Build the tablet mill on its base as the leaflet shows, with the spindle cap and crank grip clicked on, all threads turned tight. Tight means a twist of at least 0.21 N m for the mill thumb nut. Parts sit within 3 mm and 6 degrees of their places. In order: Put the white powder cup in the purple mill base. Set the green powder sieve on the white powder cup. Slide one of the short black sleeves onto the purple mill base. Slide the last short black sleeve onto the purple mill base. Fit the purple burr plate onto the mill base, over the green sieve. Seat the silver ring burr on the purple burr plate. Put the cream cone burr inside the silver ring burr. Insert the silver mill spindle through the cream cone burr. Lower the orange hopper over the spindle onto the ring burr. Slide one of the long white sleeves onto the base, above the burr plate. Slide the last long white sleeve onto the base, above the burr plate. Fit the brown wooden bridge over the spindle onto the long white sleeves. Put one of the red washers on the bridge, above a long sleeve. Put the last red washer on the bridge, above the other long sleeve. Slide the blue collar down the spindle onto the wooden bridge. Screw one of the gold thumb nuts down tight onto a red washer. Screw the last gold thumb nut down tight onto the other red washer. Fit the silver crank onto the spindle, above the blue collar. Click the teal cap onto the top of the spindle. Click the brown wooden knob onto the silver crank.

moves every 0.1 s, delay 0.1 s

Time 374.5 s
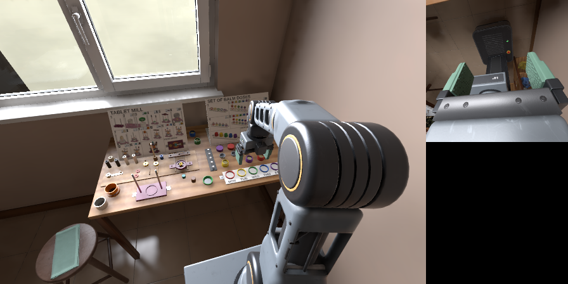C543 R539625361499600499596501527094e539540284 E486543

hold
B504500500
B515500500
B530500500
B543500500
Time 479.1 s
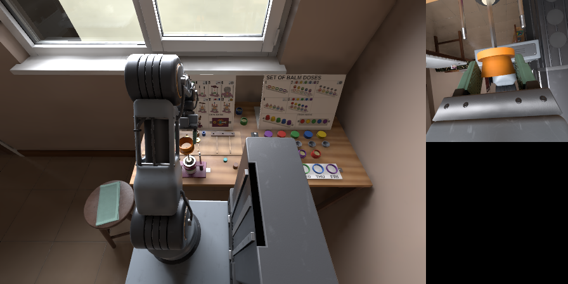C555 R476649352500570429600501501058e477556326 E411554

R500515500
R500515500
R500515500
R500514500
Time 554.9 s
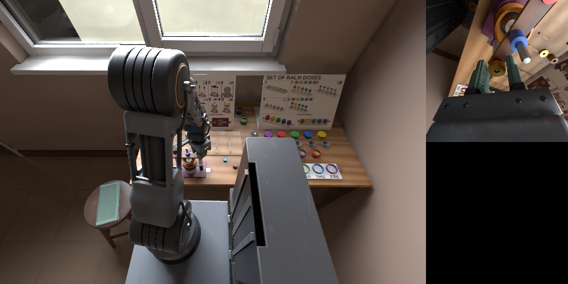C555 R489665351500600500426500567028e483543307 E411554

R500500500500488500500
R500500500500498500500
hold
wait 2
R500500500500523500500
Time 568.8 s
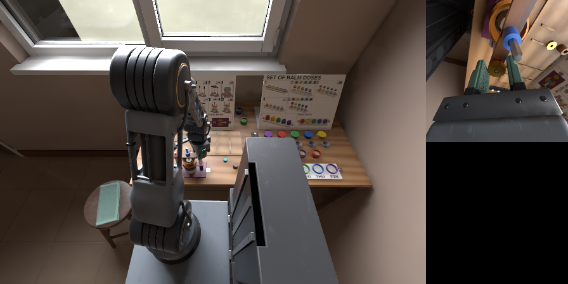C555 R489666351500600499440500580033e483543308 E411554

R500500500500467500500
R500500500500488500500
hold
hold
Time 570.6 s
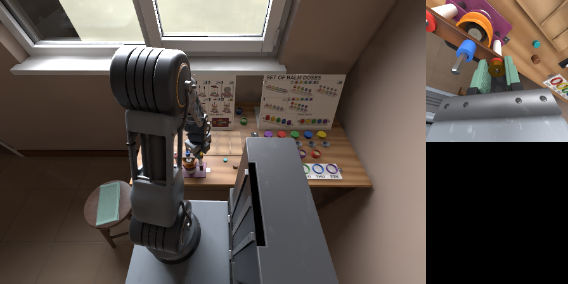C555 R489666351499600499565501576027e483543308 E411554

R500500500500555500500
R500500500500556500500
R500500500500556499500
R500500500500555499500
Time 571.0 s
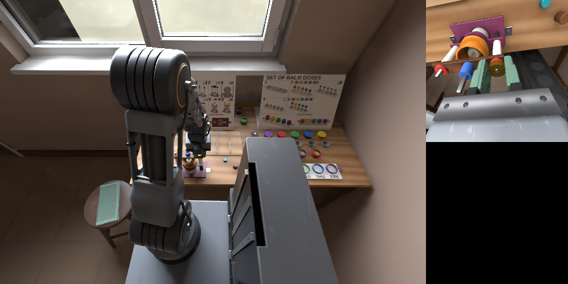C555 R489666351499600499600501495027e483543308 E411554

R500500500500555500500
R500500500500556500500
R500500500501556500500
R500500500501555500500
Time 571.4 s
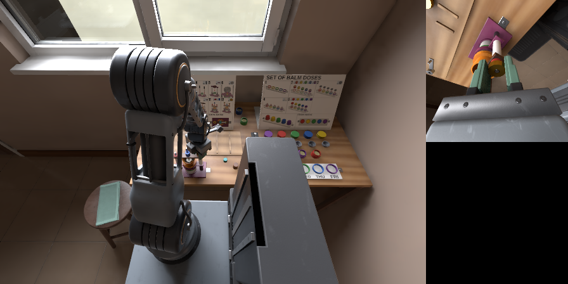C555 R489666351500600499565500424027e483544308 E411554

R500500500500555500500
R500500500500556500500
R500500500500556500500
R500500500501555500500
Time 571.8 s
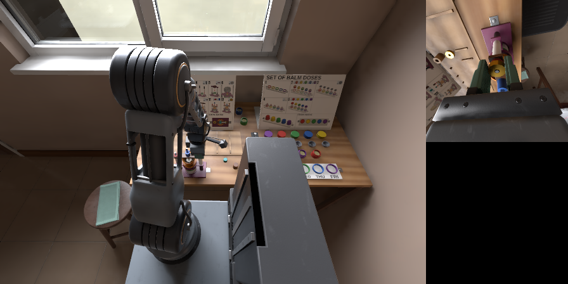C555 R489666351500600499488499401027e483544308 E411554

R500500500501555500500
R500500500500556500500
R500500500500556500500
R500500500500552500510
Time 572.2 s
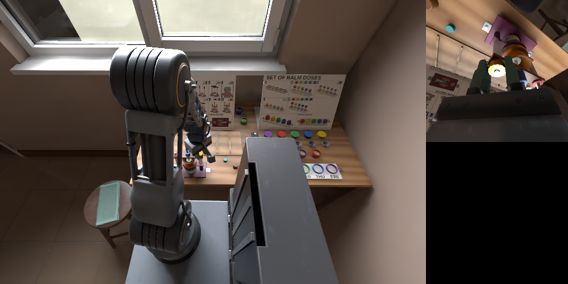C555 R489666351500600499426499432027e483544308 E411554

R500500500500534500506
R500500500500514500500
hold
hold
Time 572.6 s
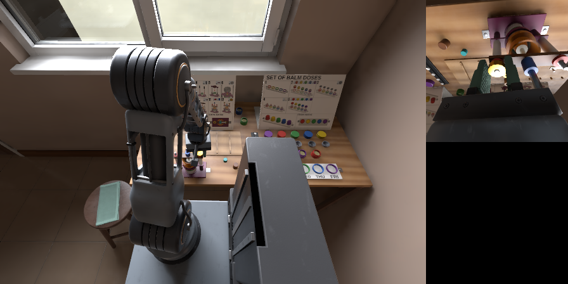C555 R489666351500600499401500488032e483544308 E411554

hold
hold
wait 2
R499500500500477500500
R500500500500455500500
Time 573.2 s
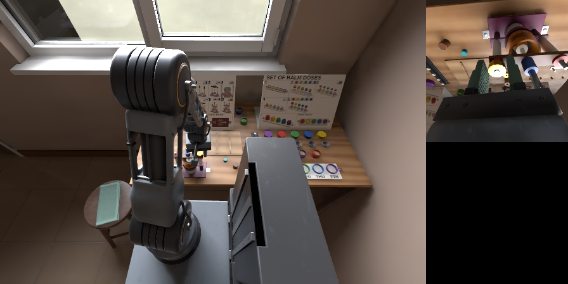C555 R489666351500600499401500488033e483544308 E411554

R500500500500445500500
R500500500500444500500
R500500500500444500500
R500500500500444500500
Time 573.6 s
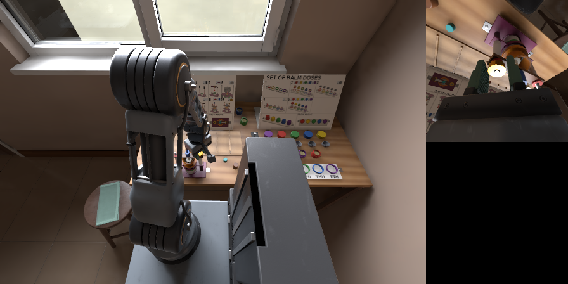C555 R489666351500600499435500424033e483544308 E411554

R500500500500444500500
R500500500500444500500
R500499500500444500500
R500499500500444500500
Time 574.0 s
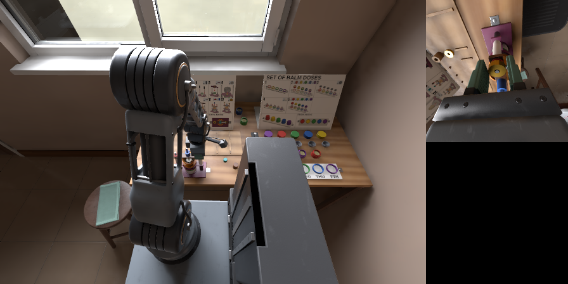C555 R489666351500600500511500401033e483544308 E411554

R500500500500444500500
R500501500499444500500
R500500500499444499500
R500500500500444500500
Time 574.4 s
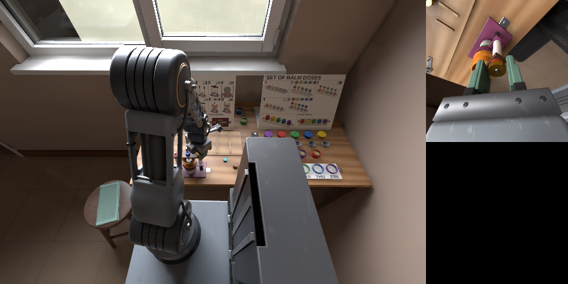C555 R489666351500600500581500441033e483544308 E411554

R500500500500444500500
R500500500500444500500
R499500500500444500500
R500500500500444500500
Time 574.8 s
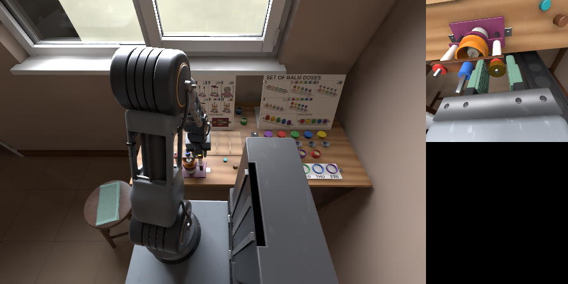C555 R489666351500600500600500509033e483544308 E411554

R500500500500444500500
R500500500500445500500
R500500500500444499500
R500500500500444499486
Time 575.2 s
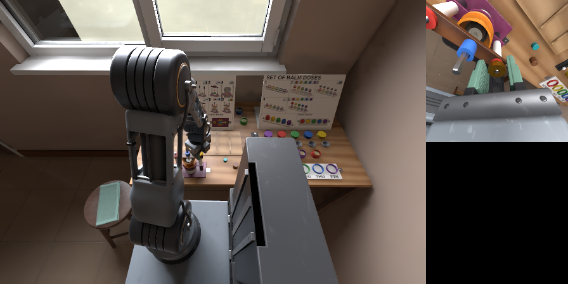C555 R489666351499600500561501579033e483544308 E411554

R500500500500444500500
R500499500500448500500
R500499500500467500500
hold
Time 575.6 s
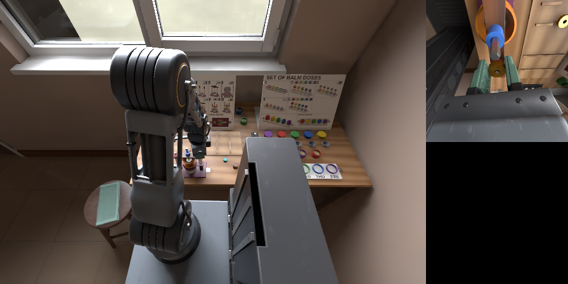C555 R489666351500600500476500597027e483544308 E411554

R500499500500498500500
hold
R500499500500500500490
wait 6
R500499500500523500500
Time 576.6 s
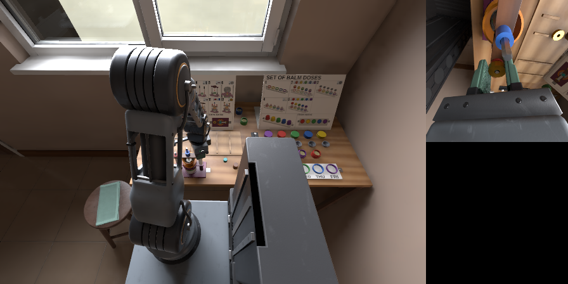C555 R489666351500600500465500594027e483544308 E411554

R500499500500546500500
R500499500500555500500
R500499500500555500500
R500499500500556500500
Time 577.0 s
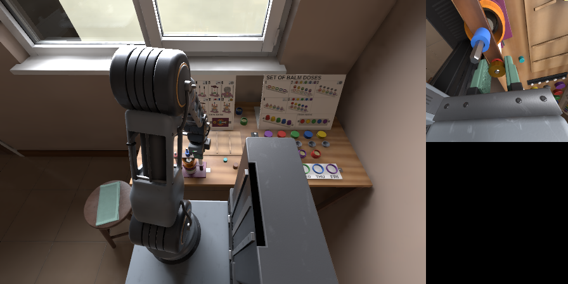C555 R489666351500600500517500599027e483544308 E411554

R500499500500556500500
R500499500500556500500
R500499500500556500500
R500499500500556500500
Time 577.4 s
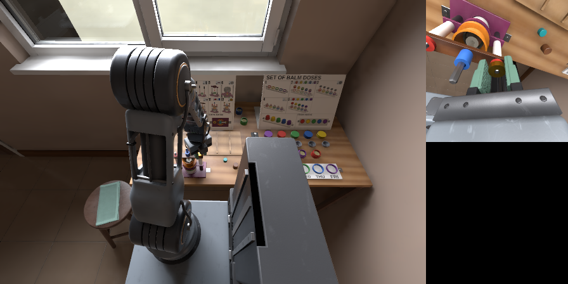C555 R489666351500600499584501555027e483544308 E411554

R500499500501556500500
R500499499501556500500
R500499499500555500500
R499499499500555500500
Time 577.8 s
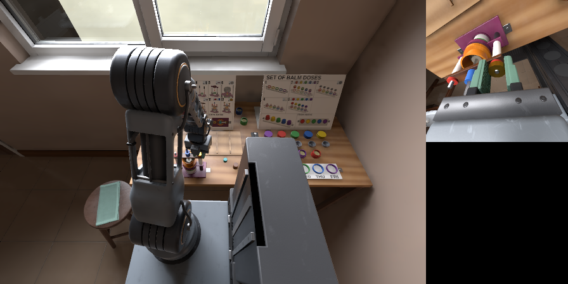C555 R489666351500600500594500466027e483544308 E411554

R499499500500556500500
R499499500500556500500
R499499500500556500500
R499499500500556500500
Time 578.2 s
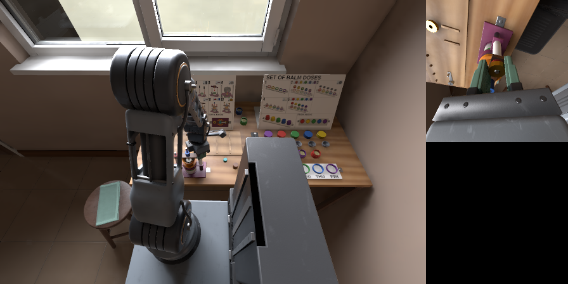C555 R489666351500600500549500413027e483544308 E411554

R499499500500556500500
R499499500501556500500
R499499500501555500500
R499499500501555500500
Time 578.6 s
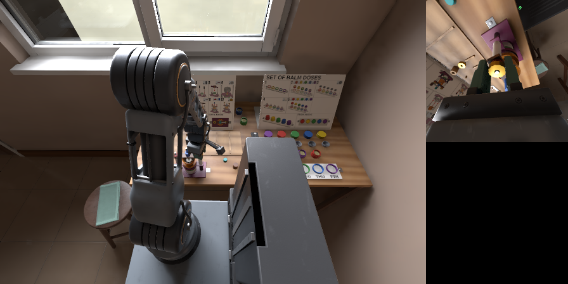C555 R489666351500600499459499409027e483544308 E411554

R499499500501556500500
R499499501501556500500
R500499500500552500510
R500500500500498500506
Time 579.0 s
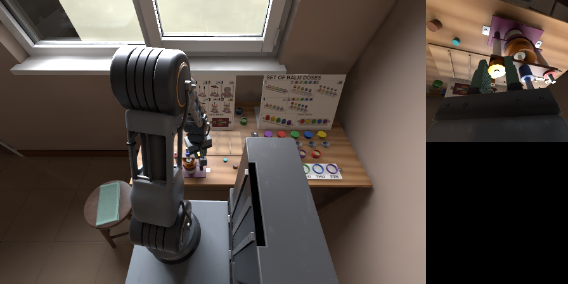C555 R489666351500600500406500466027e483544308 E411554

hold
hold
hold
hold
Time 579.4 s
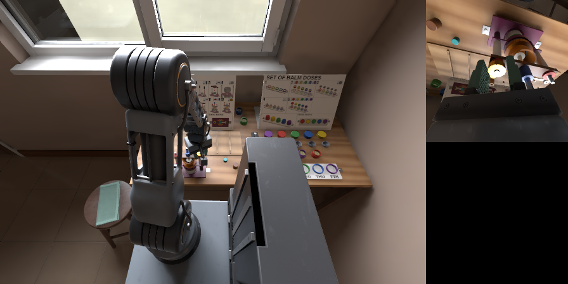C555 R489666351500600500410500455033e483544308 E411554

R500500500500478500500
R500500500500455500500
R500500500500446500500
R500500500500446500500
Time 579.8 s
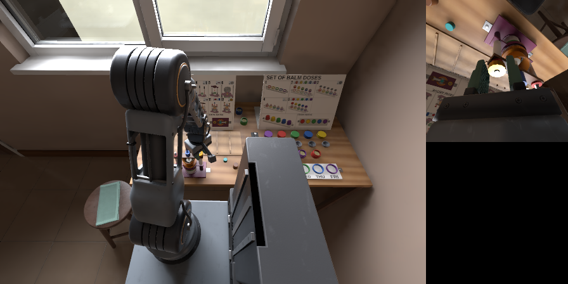C555 R489666351500600500436500423033e483544308 E411554

R500500500499446500500
R500500500499445500486
R500500500500445500500
R500500500500449500500
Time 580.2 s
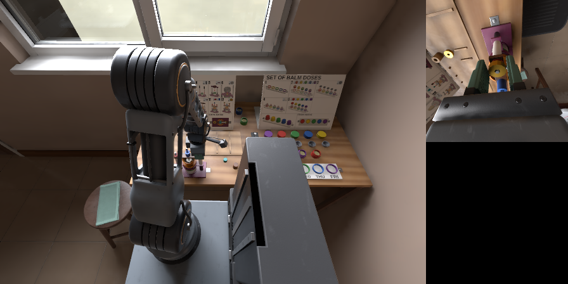C555 R489666351500600499511499401033e483544308 E411554

R500499500500468500500
R500499500500488500500
hold
hold
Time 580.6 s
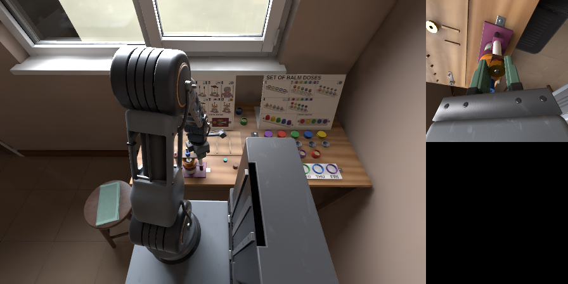C555 R489666351500600500548500412027e483544308 E411554

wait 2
R500500500500510500500
R500500500500520500500
R500500500500524500500
R500500500500523500500
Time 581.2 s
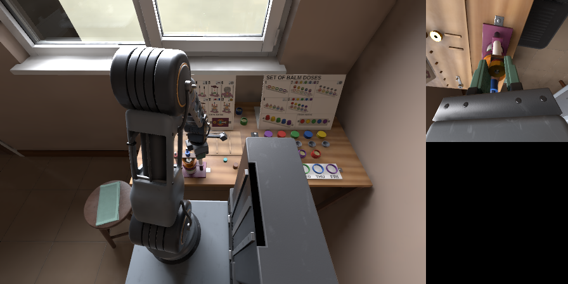C555 R489666351500600500531500405027e483544308 E411554

R499500500500516500500
hold
hold
hold
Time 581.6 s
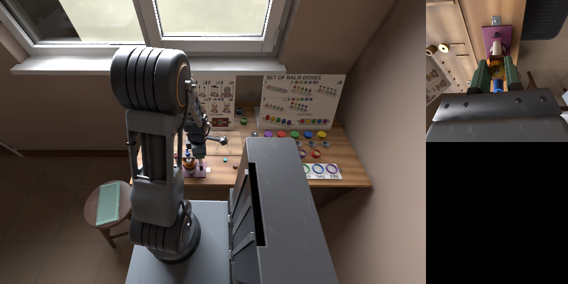C555 R489666351500600500514500401027e483544308 E411554

R500500500500504500500
R500500500500507500500
R500500500500506500500
hold
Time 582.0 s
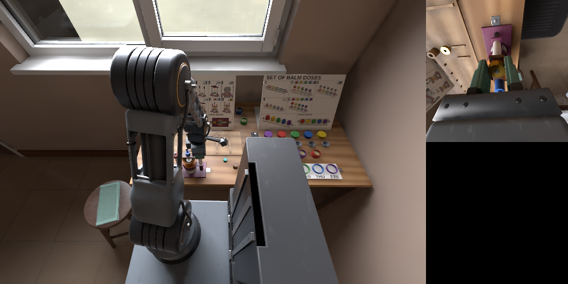C555 R489666351500600499508499400027e483544308 E411554

hold
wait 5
R500501500500521500500
R500501500500542500500
R500501500501551500500
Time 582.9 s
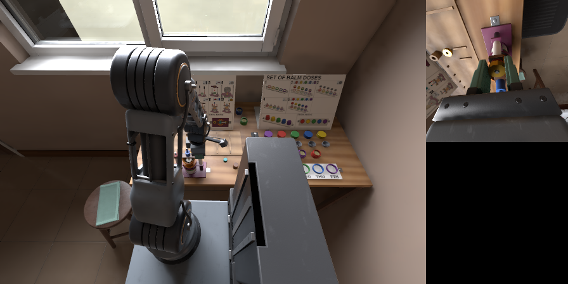C555 R489666351500600499496499400028e483544308 E411554

R499500500501551500500
R499500500500551500500
R500500500500549500500
R500500500501537500500
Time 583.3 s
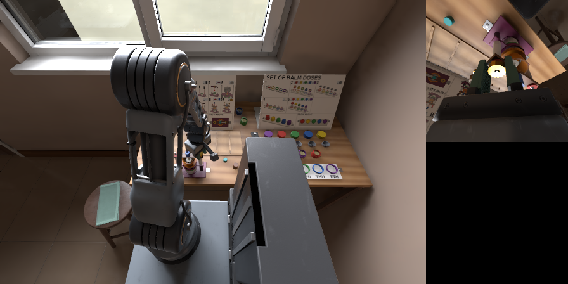C555 R489666351500600499430499429027e483544308 E411554

R500500500501525500500
R500500499500519500500
R500500500500518500500
R500500500500517500500
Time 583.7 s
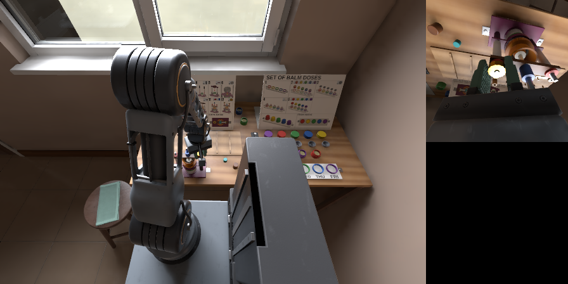C555 R489666351500600500408500461027e483544308 E411554

R500500500500516500510
R500500500500511500506
R500500500500500500500
hold
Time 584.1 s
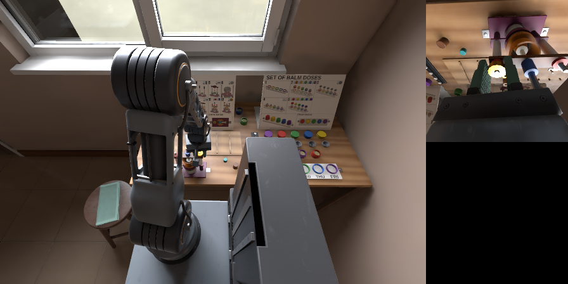C555 R489666351500600500401500484027e483544309 E411554

hold
hold
hold
R500500500500496500500
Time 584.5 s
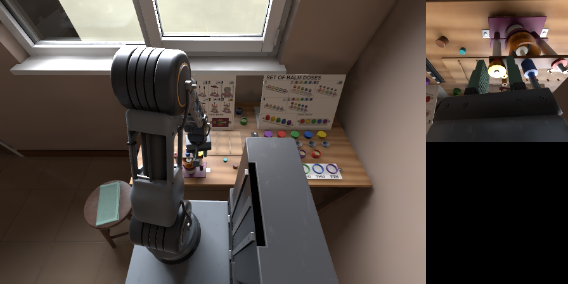C555 R489667351500600500402500482033e483544309 E411554

R500500500500477500500
R500500500500457500500
R500500500500446500500
R500500500500444500500
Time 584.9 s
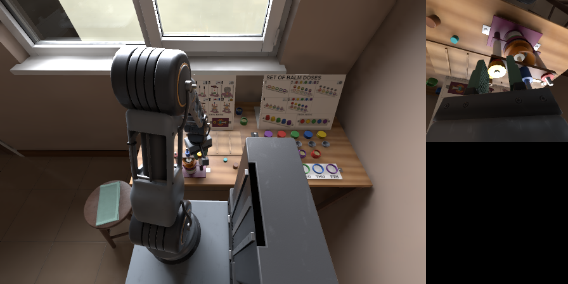C555 R489667351500600500418500443033e483544309 E411554

R500500500500444500500
R500500500500444500500
R500500500500444500500
R500500500500444500500
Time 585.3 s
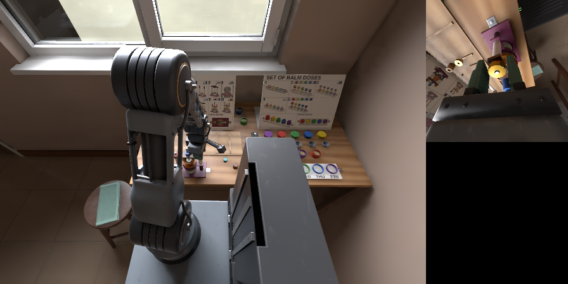C555 R489667351500600500486500401033e483544309 E411554

R500500500500444500500
R500500500500445500500
R500500500500445500500
R500499500500444499500
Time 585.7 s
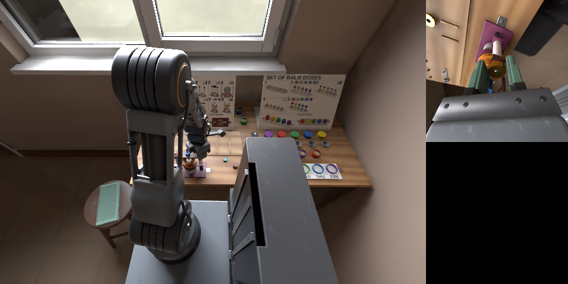C555 R489667351499600500563500422033e483544309 E411554

R500499500500444499500
R500500500499444500486
R500500500499444500500
R500500500500448500500
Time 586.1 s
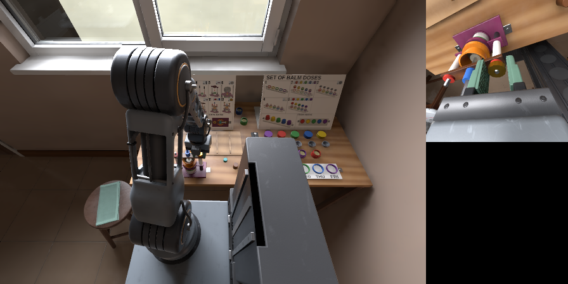C555 R489666351500600499600500494033e483544308 E411554

R499500500500467500500
R500500500500487500500
hold
hold
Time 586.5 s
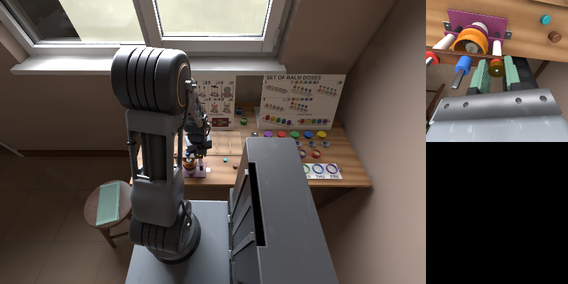C555 R489666351500600500594501533027e483544309 E411554

hold
R500500500500500500490
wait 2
R500500500500510500500
R500500500500520500500
R500500500500524500500
R500500500500524500500
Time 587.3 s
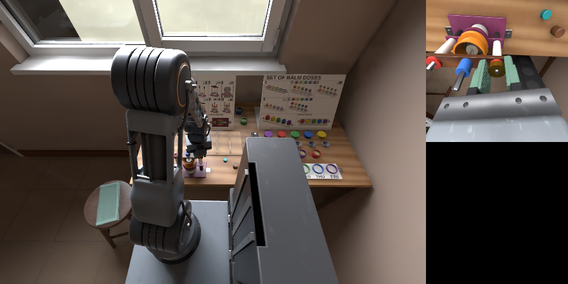C555 R489666351500600499597500524027e483544309 E411554

R500500500500516500500
hold
hold
R500500500500505500500
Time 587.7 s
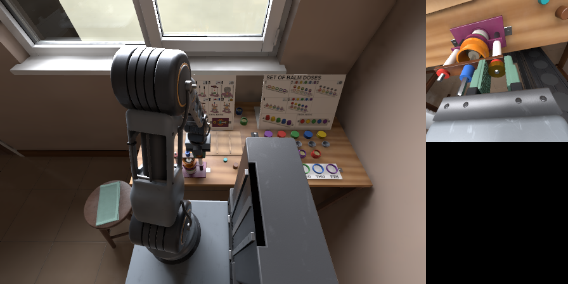C555 R489666351500600499600500498027e483544309 E411554

R500500500500508500500
R500500500500506500500
hold
hold
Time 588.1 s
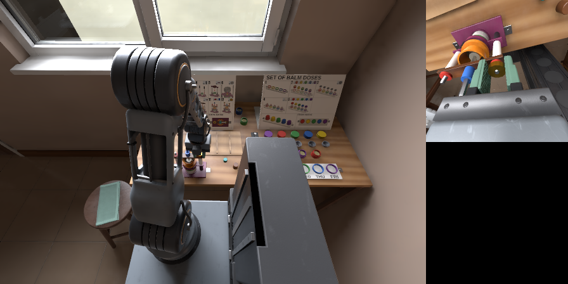C555 R489666351500600499600500492027e483544309 E411554

R500500500500501500510
hold
hold
hold
hold
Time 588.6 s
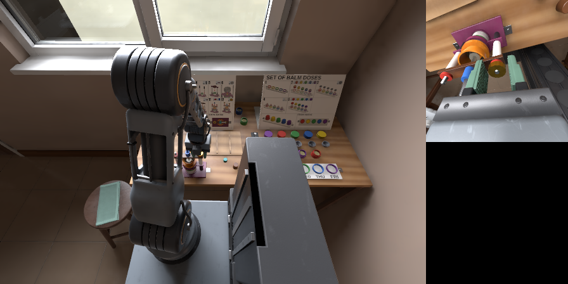C555 R489666351500600499600500491037e483544309 E411554

hold
R500494500
R500482500
R499472504500498500500
R498467511500497500500
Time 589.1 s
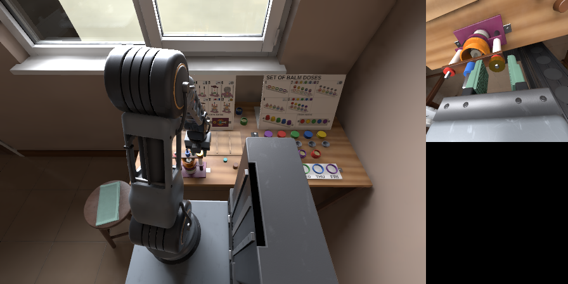C555 R489661352500600500600500491037e483542306 E411554

R496476522500494500500
R494492534500490500500
R493510542500488500500
R493523545500488500500
